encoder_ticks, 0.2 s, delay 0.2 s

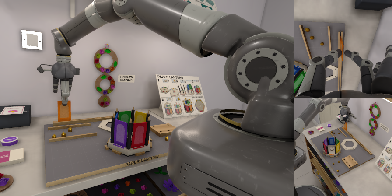R joints 3 60 8 51 -31 79 3, 809 1 134, 4 -2 -100, 93 -36 5, 7, tips 0 -16 176, 30 124 157, 0 14 178, -30 120 161. Torso joints 767. Base. Camera 38 386 351, 58 -78 -21, -78 -61 10
2080,2733,2135,2623,1695,2952,2079,7,0,-16,176,30,124,157,0,14,178,-30,120,161,767,0,0,2048

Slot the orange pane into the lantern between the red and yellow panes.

2080,2734,2135,2626,1696,2948,2081,0,0,-13,174,30,123,159,0,11,176,-30,123,158,767,0,0,2048
